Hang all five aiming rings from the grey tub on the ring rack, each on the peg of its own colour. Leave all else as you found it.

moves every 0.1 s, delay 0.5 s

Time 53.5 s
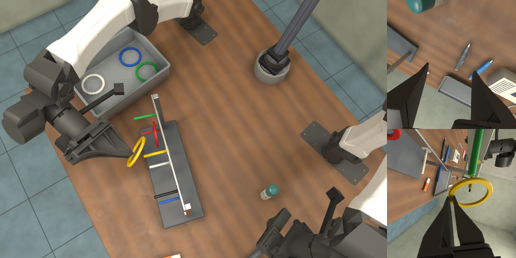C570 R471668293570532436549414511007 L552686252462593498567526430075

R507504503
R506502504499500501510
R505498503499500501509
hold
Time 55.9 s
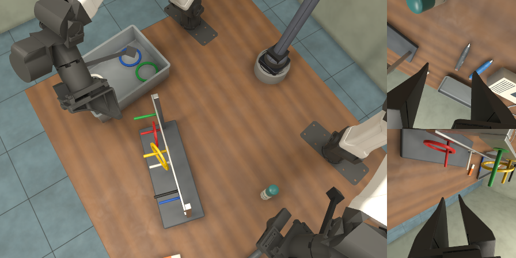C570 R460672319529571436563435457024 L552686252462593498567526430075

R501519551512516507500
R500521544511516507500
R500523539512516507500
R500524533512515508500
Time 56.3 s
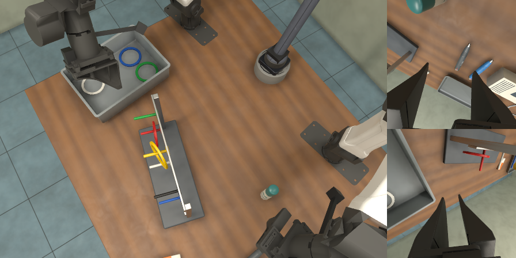C570 R458676341510584447558452435024 L552686252462593498567526430075

R500524527512514509500
R498526524512514510500
R498527519512512509500
R498528514509509508500
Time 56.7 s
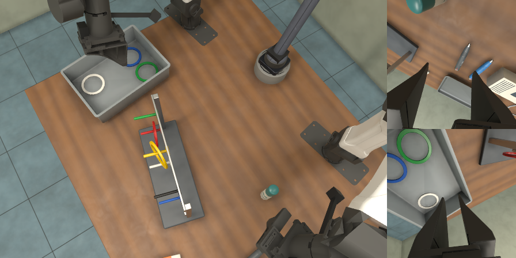C570 R459684361493592462546469417024 L552686252462593498567526430075

R498526508506506505500
R498517504503503503500
R498508501
hold
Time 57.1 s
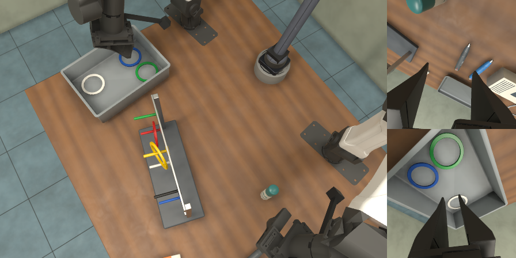C570 R459694373478596482531489405024 L552686252462593498567526430075

hold
R501504500501501500500
hold
R500508500
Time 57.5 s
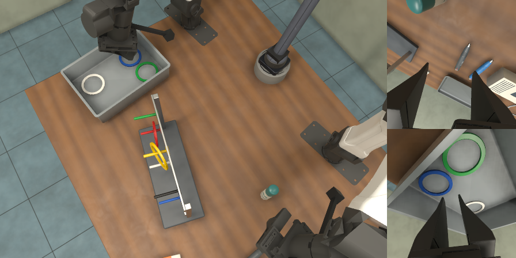C570 R458702377470595493523500403024 L552686252462593498567526430075

R499517501502500500500
R498526501
R498528501502500500500
R497524501
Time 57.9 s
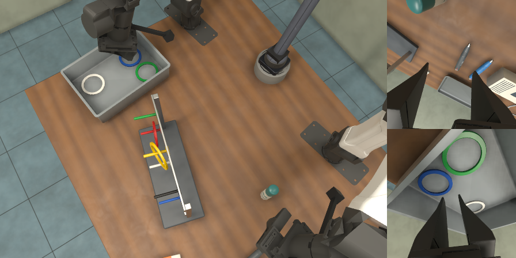C570 R458703377470595493523500403024 L552686252462593498567526430075

R497519501
R498514501501499500500
hold
hold
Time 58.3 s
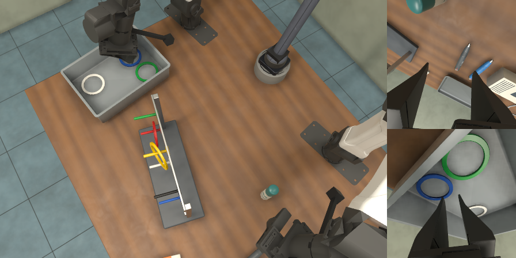C570 R458707377470595494522501403024 L552686252462593498567526430075

R500505503501500500476
hold
hold
hold
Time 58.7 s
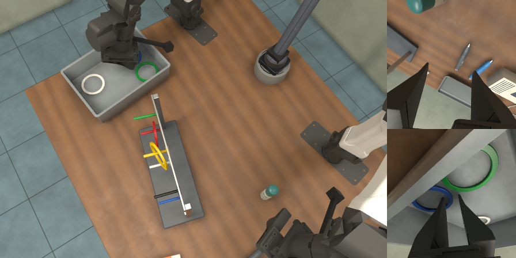C570 R457714377470595495523501403024 L552686252462593498567526430075

hold
hold
R501491500499499498500
R502476494495497496500
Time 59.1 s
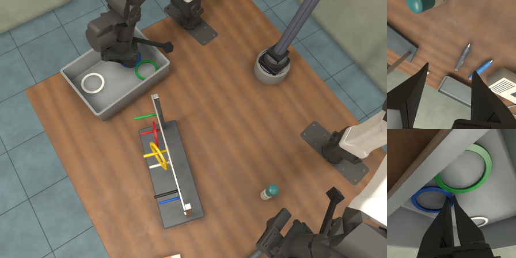C570 R457714376470595494523501403007 L552686252462593498567526430075

R501463485489494495500
R499457477484492494500
R498460473483491493500
R499466471484490492500
R499472467485490491500
R498475463486490490500
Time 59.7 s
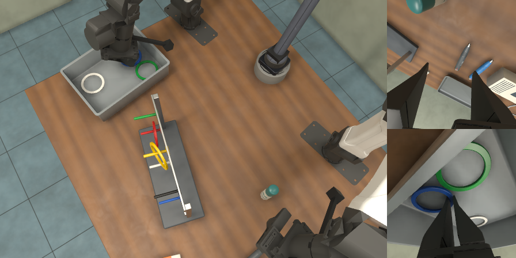C570 R458711376474596492524499403007 L552686252462593498567526430075

R498476458486490490500
R499476454486490490500
R500478449486490489500
R502480445486489489500
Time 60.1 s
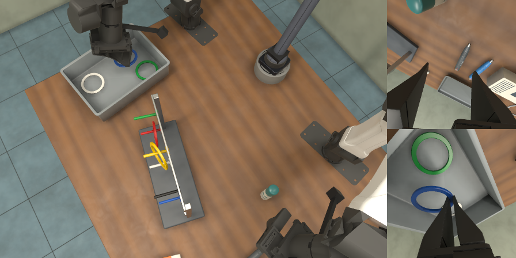C570 R458697366485594469534476409007 L552686252462593498567526430075

R501483442486489489500
R501485441486490489500
R502488441486490489500
R503490443486489490500
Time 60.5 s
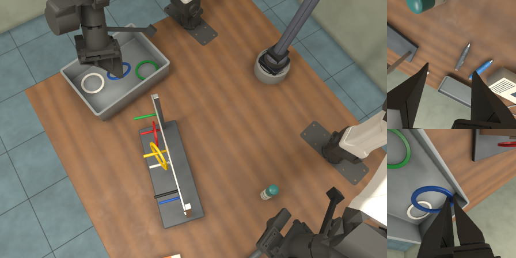C570 R456688350501587450540454421007 L552686252462593498567526430075

R504493444485489490500
R505496445485490490500
R508499449485490490500
R510501451485489490500
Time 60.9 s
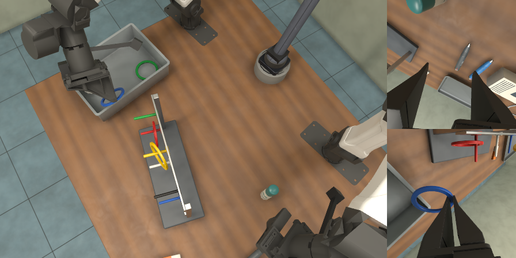C570 R456681328520574436543434438007 L552686252462593498567526430075

R512504455485489490500
R514505458486489490500
R517506463487488490500
R519506466488487490500
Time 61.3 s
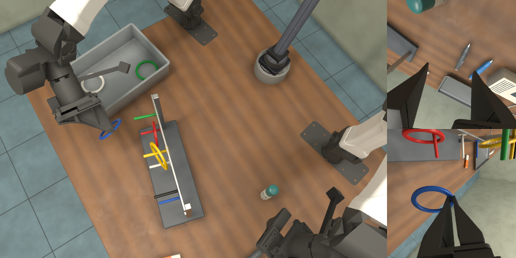C570 R457677307539557427540419458007 L552686252462593498567526430075

R522506469490486491500
R524505473491486492500
R525504479493487494500
R525504484495489495500
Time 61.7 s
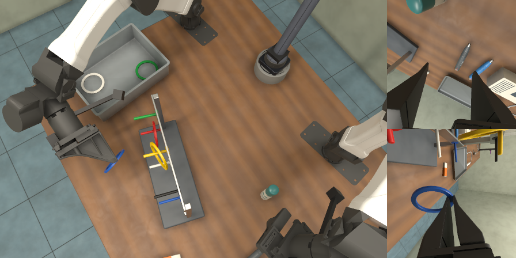C570 R461678290555536425533408480007 L552686252462593498567526430075

R526503487497490496500
R527503490498491496500
R522500493499494498500
R515496497499497499500
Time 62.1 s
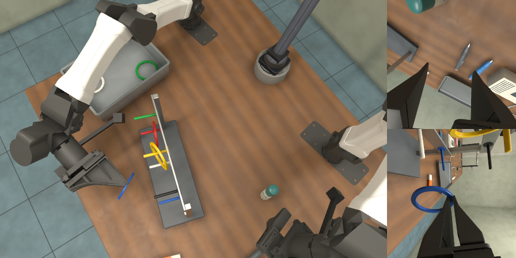C570 R469679278571518431524403499007 L552686252462593498567526430075

R509497499
hold
hold
R502491500498500501500
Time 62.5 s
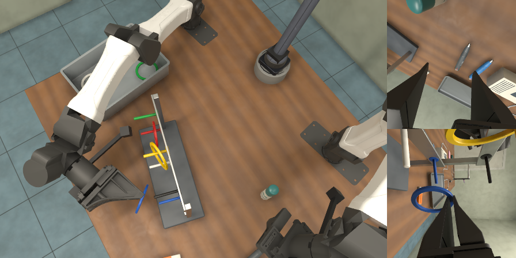C570 R478679272579510440519402508007 L552686252462593498567526430075

hold
hold
R510487498
R516485497498501501500
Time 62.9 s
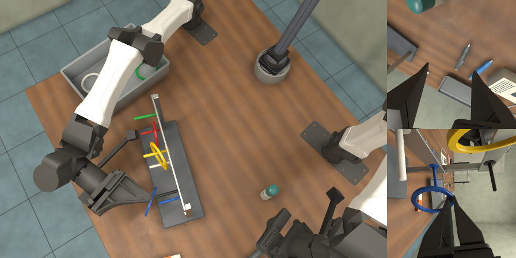C570 R482680271581510442518402508007 L552686252462593498567526430075

R519488498
R518491499498501501500
R515495500498501501500
R513498502
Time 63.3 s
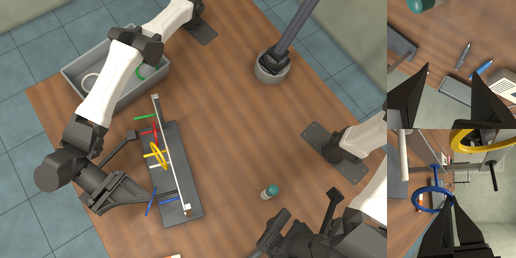C570 R482680271581510442518402508007 L552686252462593498567526430075

R510499503
R508498502498500501510
R506494501498500501509
hold
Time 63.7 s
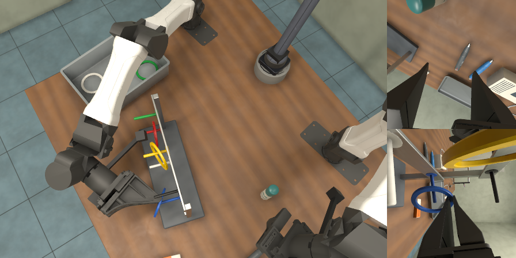C570 R488680271580510441518402508007 L552686252462593498567526430075

R503490500
R503491500498501501500
hold
hold
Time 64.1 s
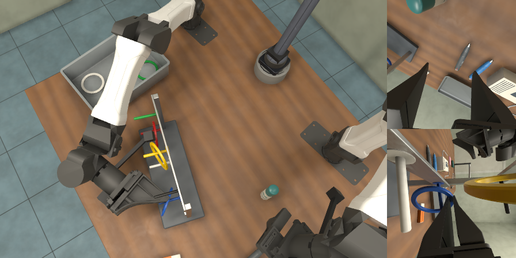C570 R491683272580510441518402507015 L552686252462593498567526430075

hold
R491483504497501503500
R478477510497502505509
R468477520498506509500
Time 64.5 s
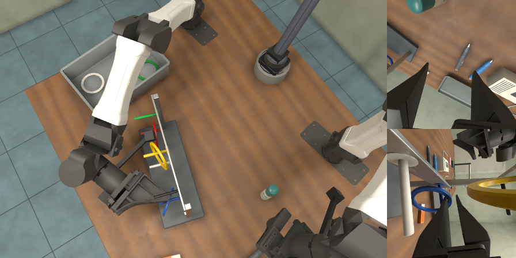C570 R491683272580510441518402508016 L552686252462593498567526430075

R460479530499510512500
R460481540501511515500
R467484546504510517500
R475489550507509517500
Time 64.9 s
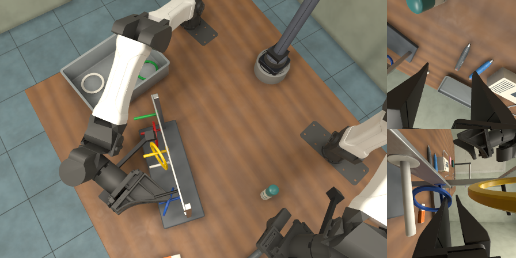C570 R490683273579511440519402507016 L552686252462593498567526430075

R479492554509508516500
R483494555510506515500
R485495558511505516500
R489496559512504516500
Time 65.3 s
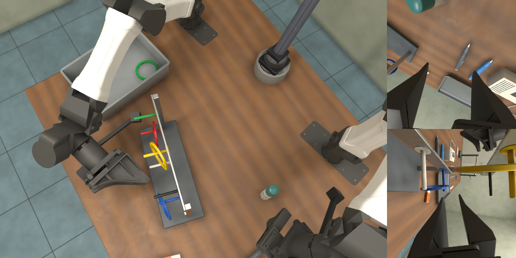C570 R476679283571522433533406503025 L552686252462593498567526430075

R492496560512504515500
R496497560512503515500
R499499561513502515500
R502501560513501516500
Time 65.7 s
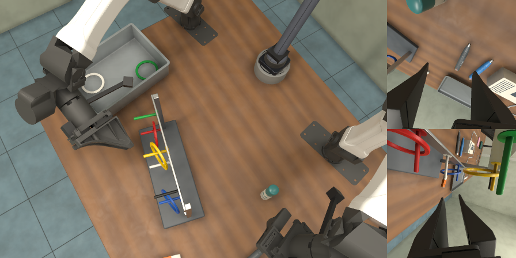C570 R467676303556544430552416489025 L552686252462593498567526430075

R503504560513500516500
R505507559513500516500
R505510557513501515500
R504514553512501516500
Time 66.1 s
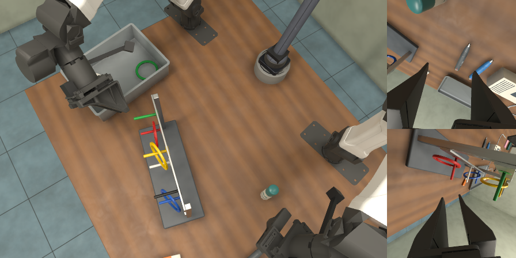C570 R463676325541565436568431474025 L552686252462593498567526430075

R501518549512502516500
R498523543511502516500
R495528539511502516500
R494531534511502515500
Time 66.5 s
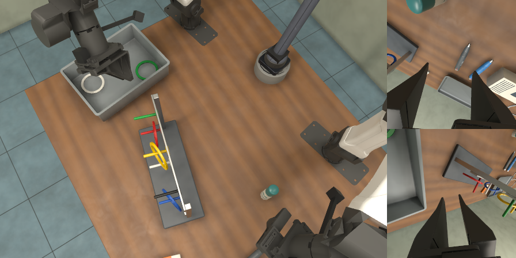C570 R464678347525582448580453463025 L552686252462593498567526430075

R494532528510502514500
R495529519506501511500
R497524511503500507500
R498514504
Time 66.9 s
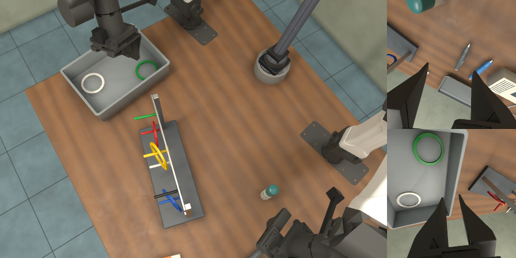C570 R465684365506592462586476455025 L552686252462593498567526430075

R498506501500500502500
hold
hold
hold
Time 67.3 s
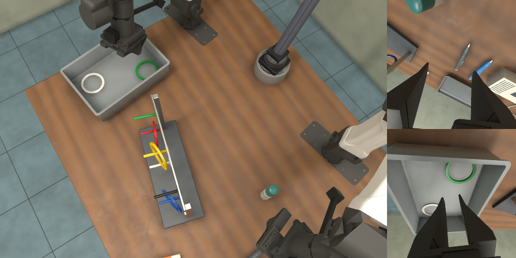C570 R463697377489596475587497451025 L552686252462593498567526430075

hold
R500511500501500501500
R500522500502500500500
R500528499502500499500
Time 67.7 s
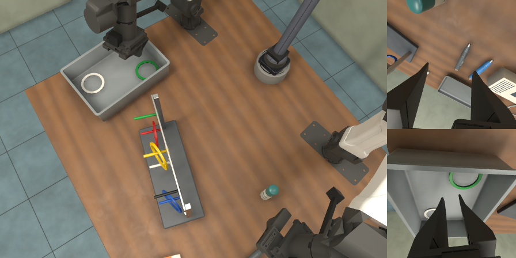C570 R463700378487596476587499450025 L552686252462593498567526430075

R499529498
R499526499
R500522500
R500516500
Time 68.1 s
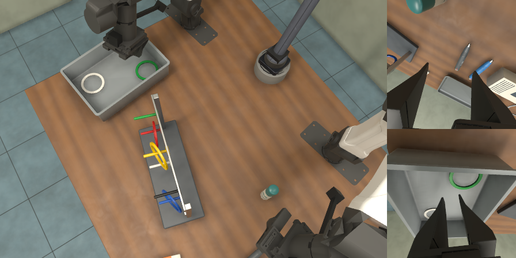C570 R463701377487596476587500450025 L552686252462593498567526430075

R500511500
R501508500
hold
hold
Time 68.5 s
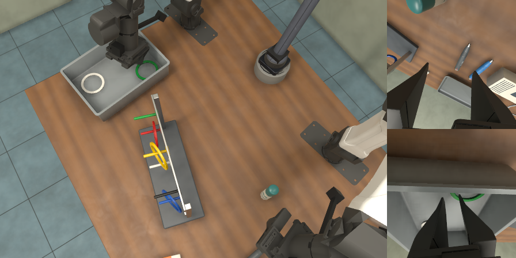C570 R463711377488597477587499451025 L552686252462593498567526430075

R501504501501501499475
hold
hold
hold
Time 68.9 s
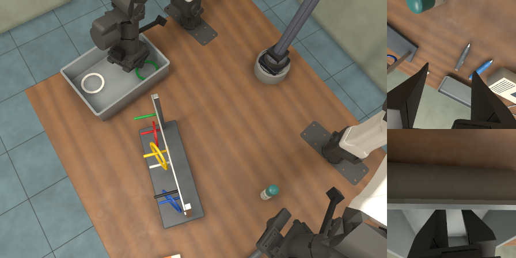C570 R462714377488597477587500451025 L552686252462593498567526430075

hold
hold
R500491497499500497500
R498476493497500494500
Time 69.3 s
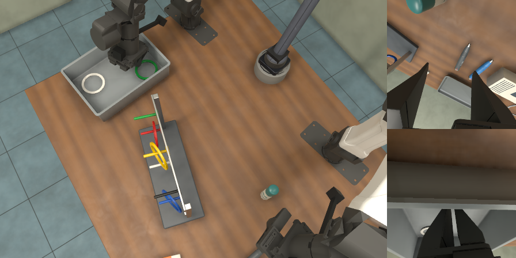C570 R462714377487597477587500450007 L552686252462593498567526430075

R493462485494501489500
R488455479492501486500
R487455474490501484500
R488458471489501483500
R487460466488502482500
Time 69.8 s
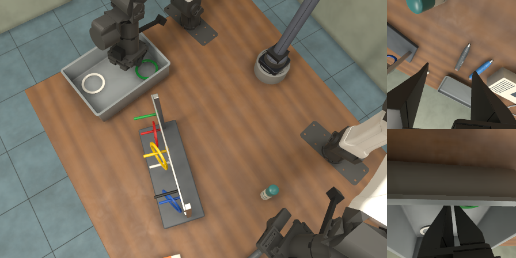C570 R463713377489597477587499450007 L552686252462593498567526430075

R487461460489502482500
R490463456490502482500
R493466453490502481500
R496469450490501481500
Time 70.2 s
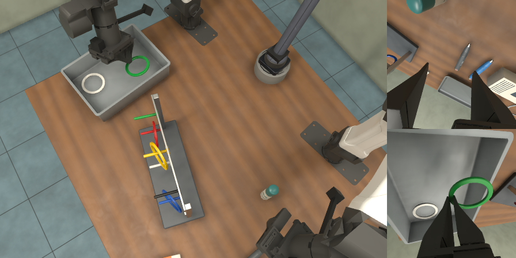C570 R458695368507594465584476451007 L552686252462593498567526430075

R501472448489500482500
R507477450489499482500
R512481453490498481500
R517487458492497480500
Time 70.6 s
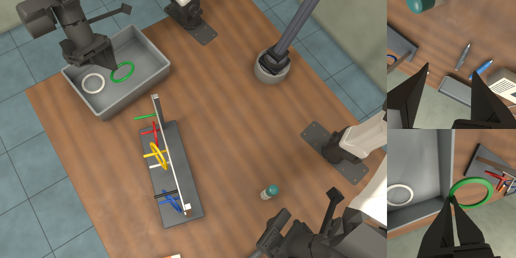C570 R453680351526583451574450455007 L552686252462593498567526430075

R521492463494497480500
R525497469496496481500
R526500475497496483500
R521500484498498489500
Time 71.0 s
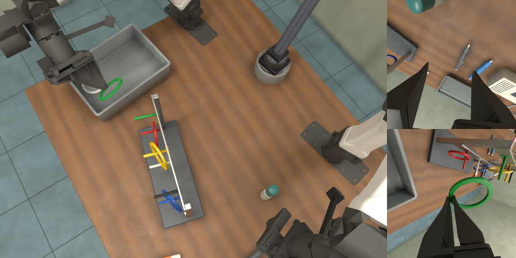C570 R453670332544566439560428465007 L552686252462593498567526430075

R515498492498499494500
hold
hold
R503493499
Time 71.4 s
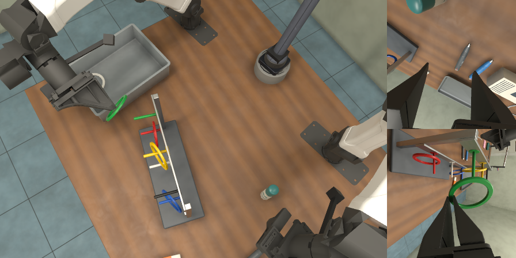C570 R461667318560548436543413475007 L552686252462593498567526430075

hold
R504493499
R510494498497499502500
R516496497496498503500
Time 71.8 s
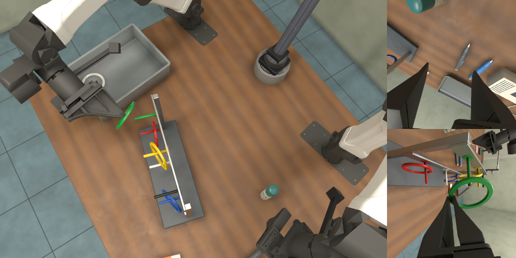C570 R465668315565543437536410476007 L552686252462593498567526430075

R517500498496498504500
R514504500496499504500
R510507503
R508509504499500502500
R505508505499500502500
R504506505499500502510
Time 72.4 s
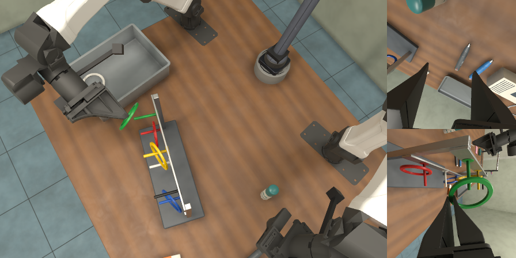C570 R468668315565543437537410478007 L552686252462593498567526430075

R503502504499500502509
hold
hold
hold
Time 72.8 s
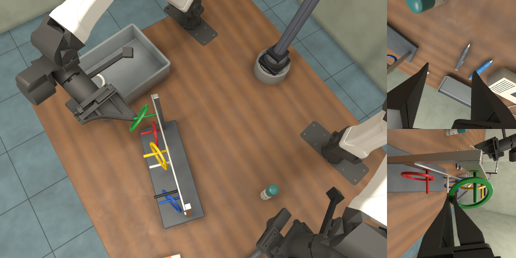C570 R472672315565542437540410481007 L552686252462593498567526430075

R500497500
hold
hold
R490498508501500505500
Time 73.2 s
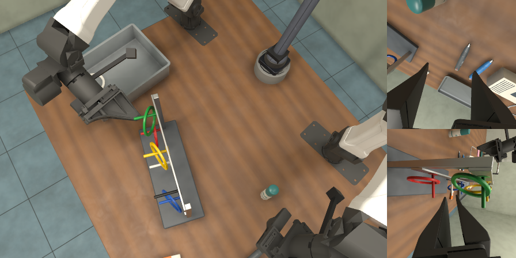C570 R473674317565543437540410480016 L552686252462593498567526430075

R479499516503501507509
R475496521505503512500
R474497523507504515500
R476501527509504517500
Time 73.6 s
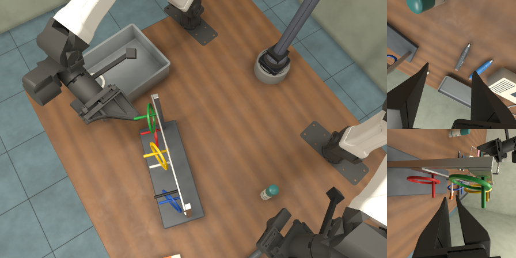C570 R473675316565543437539410480016 L552686252462593498567526430075

R475502529508504518500
R473503533507505519500
R472508537507506518500
R469515538507507518500
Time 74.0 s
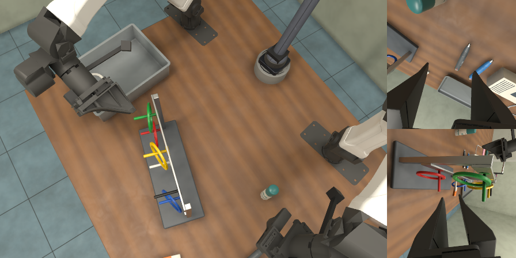C570 R467674322560550437546415476025 L552686252462593498567526430075

R467520537508506518500
R470521534509505518500
R474521530509504518500
R480518524509504518500
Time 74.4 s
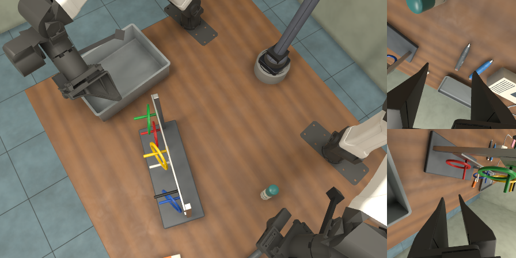C570 R457677332543569442562431463025 L552686252462593498567526430075

R484515518509503517500
R486513513508504518500
R489513509508503518500
R493514506508503517500
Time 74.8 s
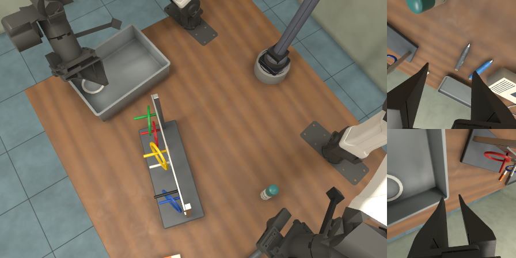C570 R446685346522583449571451450025 L552686252462593498567526430075

R494515504508504516500
R495519503507504513500
R496520502504503508500
R498514501
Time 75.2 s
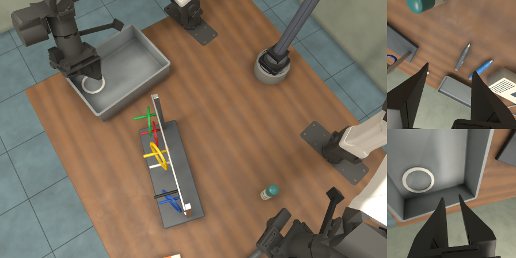C570 R439692354500592460577474441025 L552686252462593498567526430075

R499506499500501502500
hold
hold
hold
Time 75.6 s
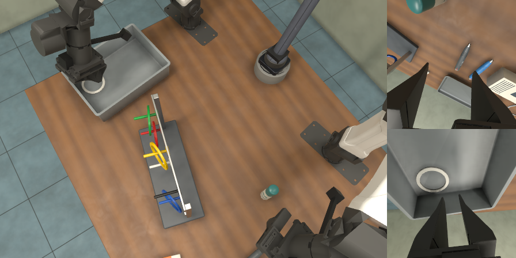C570 R437700356481594472577497436025 L552686252462593498567526430075

hold
hold
hold
R499513499501501501500
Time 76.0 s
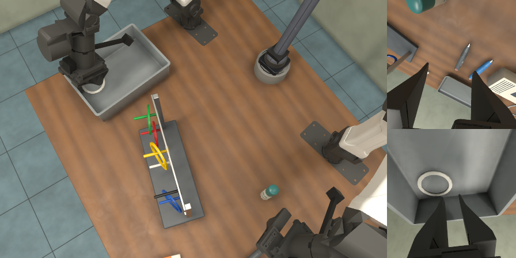C570 R436703356478594473577500436025 L552686252462593498567526430075

R499524499
R499530499
R499529498
R499523498
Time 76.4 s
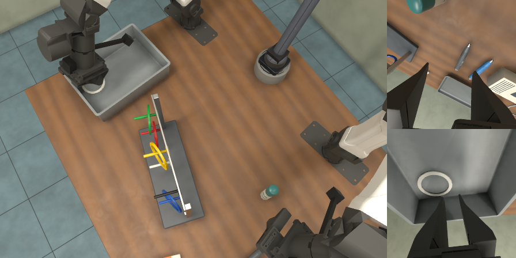C570 R436703356478594473577500436025 L552686252462593498567526430075

R500518500
hold
hold
hold
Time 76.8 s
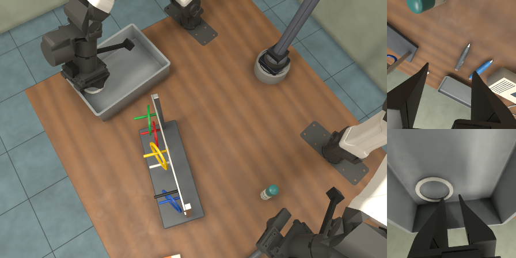C570 R436709356477593473576501436025 L552686252462593498567526430075

R501507500502501499475
hold
hold
R501506501
